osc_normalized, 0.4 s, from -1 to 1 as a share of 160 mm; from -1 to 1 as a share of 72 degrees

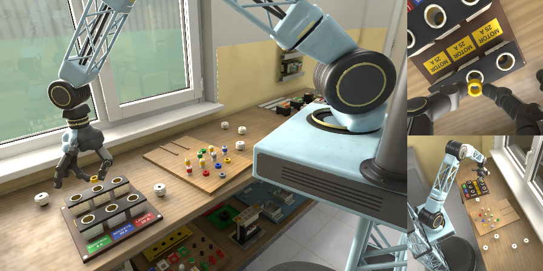R 678 369 111, 0 0 -100, 70 72 0, 20, tips 0 -23 175, 30 100 174, 0 20 177, -30 100 174. Camera -50 644 544, 60 -69 -41, -77 -64 -5

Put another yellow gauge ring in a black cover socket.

[0.001, -0.006, -0.160, 0.000, 0.000, 0.000, 0.92, 0.000, 0.000, 0.000, 0.000, 0.000, 0.000, 0.000, 0.000, 0.000, 0.000, 0.000, 0.000]
